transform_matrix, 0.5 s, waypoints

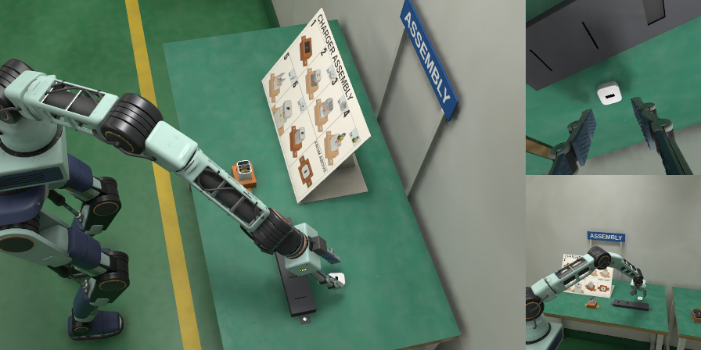R 671 -430 59, 56 -9 -82, 18 98 2, 53. Base. Camera 311 -1009 1508, 15 51 -85, 97 -22 4
matrix: -0.808 0.177 0.562 0.671 0.154 0.984 -0.088 -0.430 -0.568 0.016 -0.823 0.059; gripper: 0.053
base: 0.000 0.000 0.000

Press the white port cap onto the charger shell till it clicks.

matrix: -0.804 0.176 0.568 0.673 0.151 0.984 -0.092 -0.432 -0.575 0.011 -0.818 0.052
